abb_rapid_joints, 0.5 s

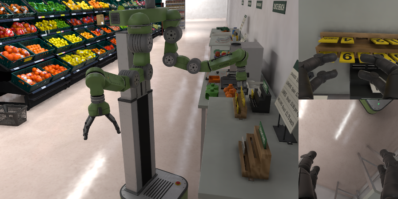R joints 81 0 79 34 120 148 -11, 158 -660 1066, 0 0 -100, 64 77 0, 126, tips 18 -74 147, 18 74 147, -18 74 147, -18 -74 147. L joints 15 -6 68 49 49 -133 -37, 533 319 1009, 9 3 -100, -32 95 0, 41, tips 18 29 131, 18 -28 131, -18 -29 131, -18 28 131. Torso joints 813. Base. Camera 930 -1438 1601, -51 79 -34, 85 53 -4
T_ROB_R: MoveAbsJ [80.5,-0.1,78.9,33.9,120.0,147.8,-10.9], vmax, fine, tool0;
T_ROB_R: g_MoveTo 126.1;
T_ROB_R: Set_thumb [18.4,-73.8,146.7];
T_ROB_R: Set_index [18.4,73.7,146.7];
T_ROB_R: Set_middle [-18.4,73.7,146.7];
T_ROB_R: Set_ring [-18.4,-73.7,146.7];
T_ROB_L: MoveAbsJ [15.0,-6.3,68.0,49.2,48.8,-133.5,-37.5], vmax, fine, tool0;
T_ROB_L: g_MoveTo 40.9;
T_ROB_L: Set_thumb [18.4,28.6,130.5];
T_ROB_L: Set_index [18.4,-28.3,130.8];
T_ROB_L: Set_middle [-18.4,-28.6,130.8];
T_ROB_L: Set_ring [-18.4,28.3,130.6];
Set_torso [813.4];
Set_base [0.0,0.0,0.0];

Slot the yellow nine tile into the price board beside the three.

T_ROB_R: MoveAbsJ [80.5,0.0,78.8,33.8,120.0,147.9,-10.9], vmax, fine, tool0;
T_ROB_L: MoveAbsJ [14.6,-7.3,67.8,49.7,48.7,-132.9,-37.4], vmax, fine, tool0;
T_ROB_L: Set_thumb [18.4,28.5,130.5];
T_ROB_L: Set_index [18.4,-28.4,130.7];
T_ROB_L: Set_middle [-18.4,-28.7,130.7];
T_ROB_L: Set_ring [-18.4,28.4,130.5];
